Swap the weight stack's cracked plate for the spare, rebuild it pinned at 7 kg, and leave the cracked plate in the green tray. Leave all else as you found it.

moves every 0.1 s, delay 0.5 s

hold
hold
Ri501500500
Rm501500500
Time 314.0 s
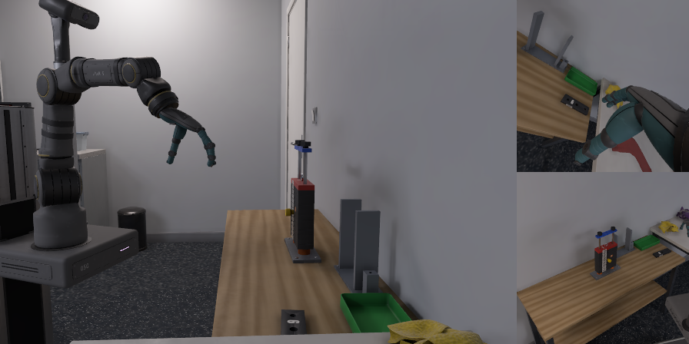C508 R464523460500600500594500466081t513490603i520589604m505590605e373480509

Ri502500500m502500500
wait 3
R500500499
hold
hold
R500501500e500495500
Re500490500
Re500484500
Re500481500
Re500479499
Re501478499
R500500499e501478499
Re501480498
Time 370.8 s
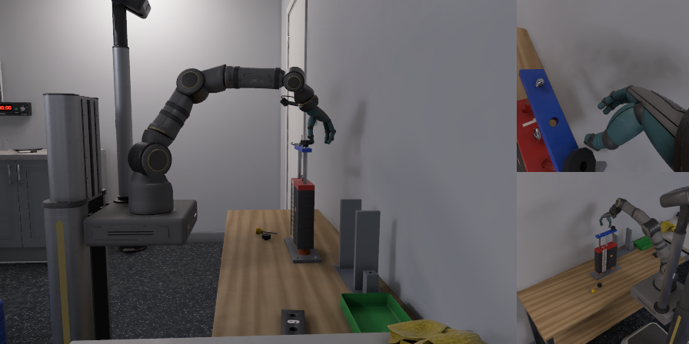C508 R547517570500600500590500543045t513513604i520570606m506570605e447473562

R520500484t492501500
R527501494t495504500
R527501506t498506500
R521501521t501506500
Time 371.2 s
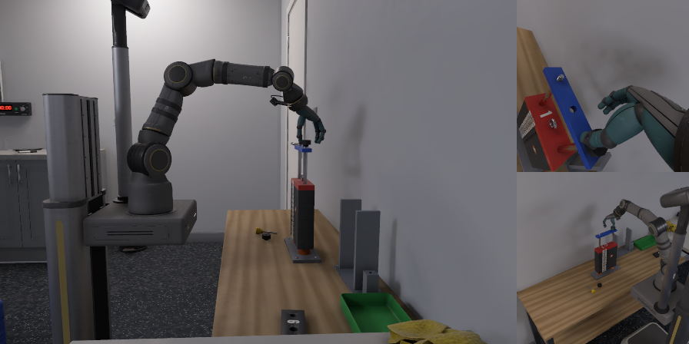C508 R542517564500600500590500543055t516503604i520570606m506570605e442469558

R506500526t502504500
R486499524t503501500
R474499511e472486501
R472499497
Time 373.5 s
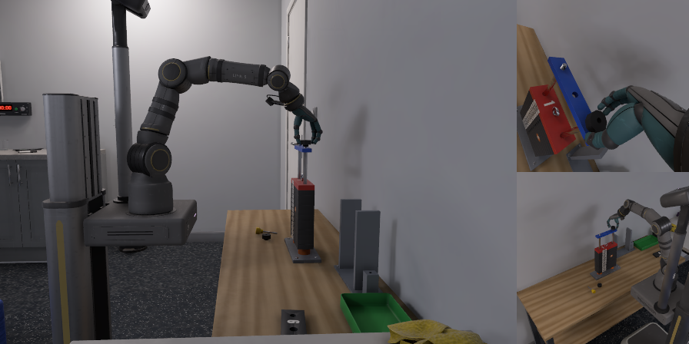C508 R538517561500600500590500543039t513514604i520566605m506566605e438468555

Rt502522493i498491496m499493495
Rt502520494
Rt502521493i498486496m500489496
Rm500489497
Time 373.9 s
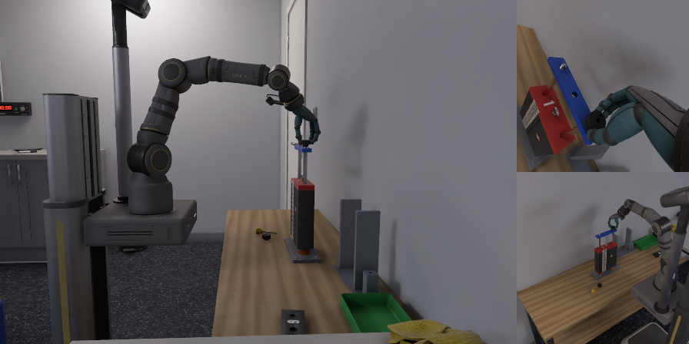C508 R539516561500600500590500543027t513518605i521558606m506557606e438468555

hold
hold
hold
R500498499
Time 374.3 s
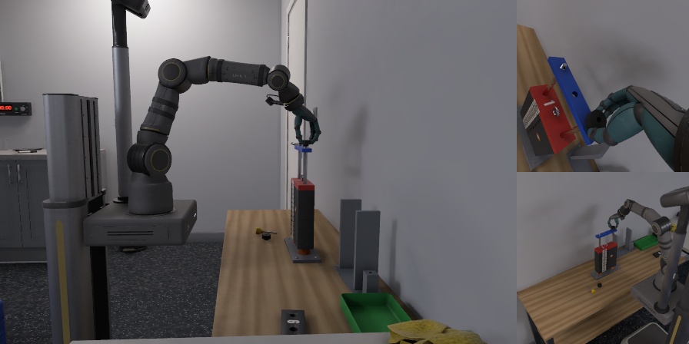C508 R538517561500600500590500543025t513521604i520559605m505558604e438468555

R500496499
R500494499
R500493500
R500494500
R500496500
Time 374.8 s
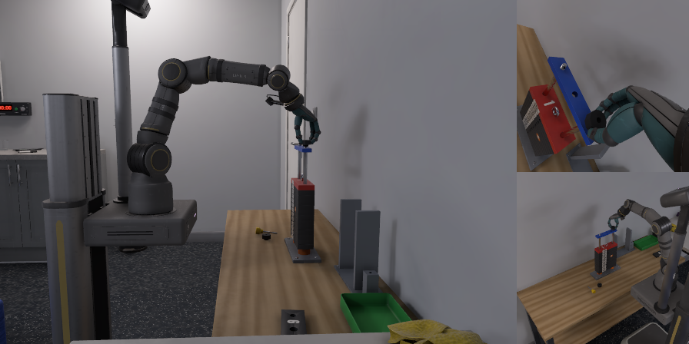C508 R538517561500600500590500543025t512520604i520558605m505557605e438468555

hold
hold
hold
R498493499
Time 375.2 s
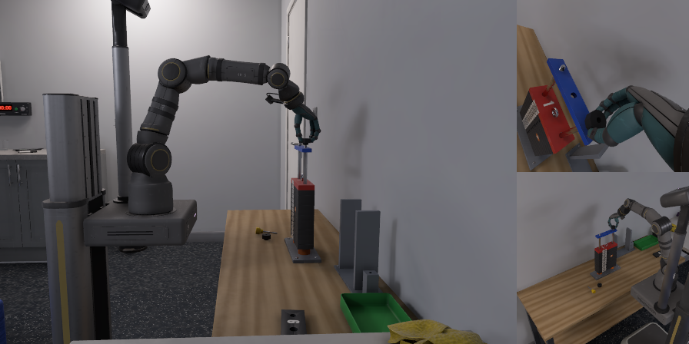C508 R538515561500600500590500543025t512520604i520558605m505557605e438468555

R494488499
R483488496
R470495492
R458504487
R453514485
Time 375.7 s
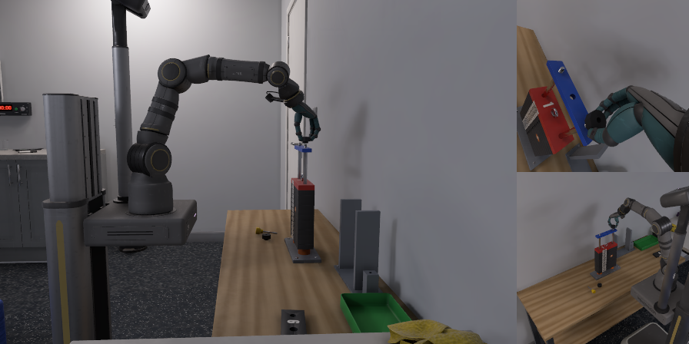C508 R538514561500600500590500543025t512520604i520558605m505557605e438468555

R461529485
R473542486500501500500
R484554487
R491559488500502501500
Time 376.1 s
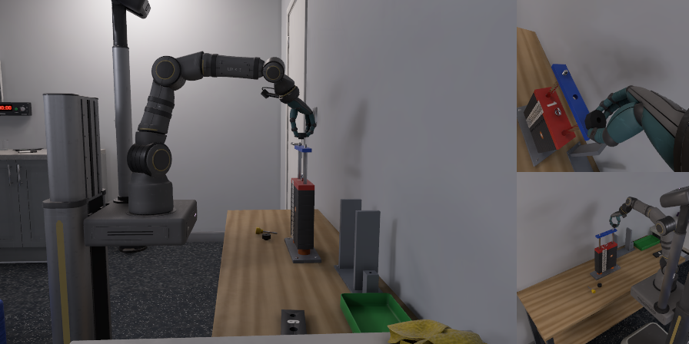C508 R531511560500600500590500543025t512520604i520558605m505557605e428465545

R494562487500502501500e509500500
R496562487e515499502
R496561488500502500500e519500501
R497560488e523503496
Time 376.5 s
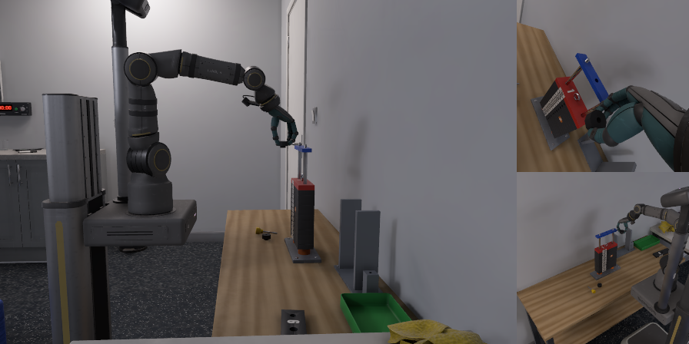C508 R519522555501600500591499542025t512520604i520558605m505557605e419466530

R496560487e527507483
R496561486499502500500
R496563487
R496564488
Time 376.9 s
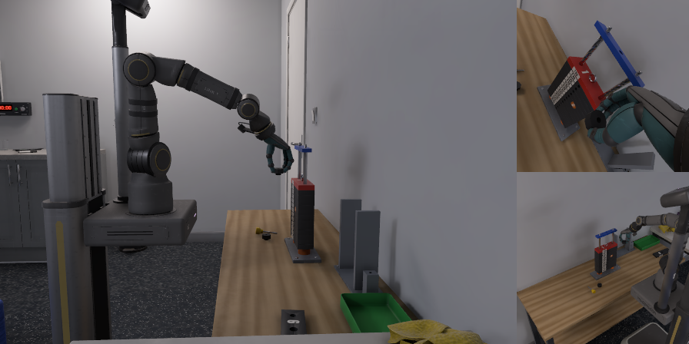C508 R516544551500600501591500541025t512520604i520558605m505557605e423465530

R495564488500501500500
R495563488
R495561490
R496559492
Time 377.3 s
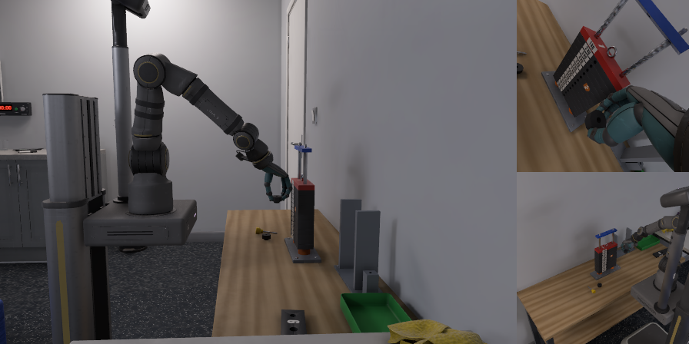C508 R515565546500600500592500539025t512520604i520558605m505557605e434469522

R498549495
R499538498t502518495i499490498m500492497
R500525500t501507499i500496499m500497499
R500517500t500499500i500501500m500501500
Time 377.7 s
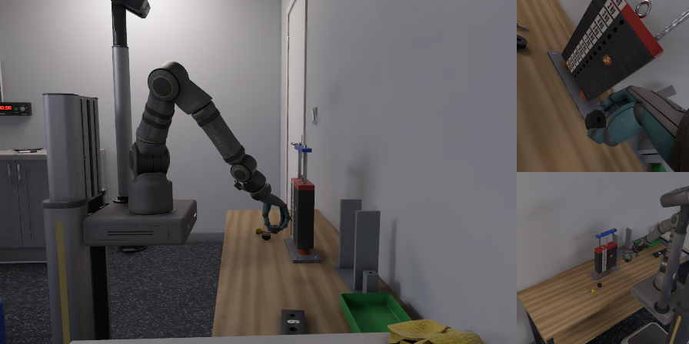C508 R513587542500600501593499538025t512520604i520558605m505557605e447481509

R500509499t500499500m500501500
Rt500499500i499502500m500502500
Rt500498500i500502500m500502500
R500500500t500495500i500505500m500506500
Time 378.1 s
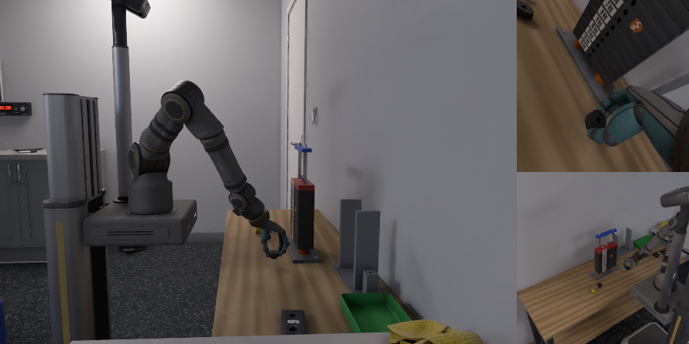C508 R512604541500600501593500538025t512520604i520559605m505557605e455492503

Rt500492500i500508500m500509500
Ri500506500
hold
hold
